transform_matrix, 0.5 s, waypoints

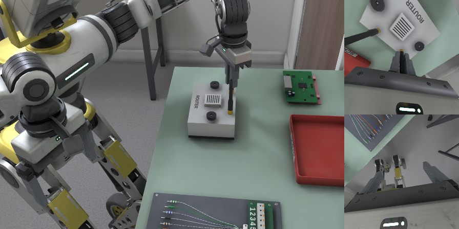R 301 -221 213, 0 0 -100, 0 -100 0, 110. L 357 299 100, 0 0 -100, -83 56 0, 12. Base. Camera 733 -459 725, -46 60 -66, 82 56 -7
right matrix: 1.000 -0.001 0.000 0.301 -0.001 -1.000 0.001 -0.221 0.000 -0.001 -1.000 0.213; gripper: 0.110
left matrix: -0.564 -0.826 -0.001 0.357 -0.826 0.564 0.001 0.299 0.000 0.002 -1.000 0.100; gripper: 0.012
base: 0.000 0.000 0.000

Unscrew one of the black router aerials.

left matrix: 0.274 -0.962 -0.002 0.357 -0.962 -0.274 0.000 0.298 0.000 0.002 -1.000 0.099; gripper: 0.008
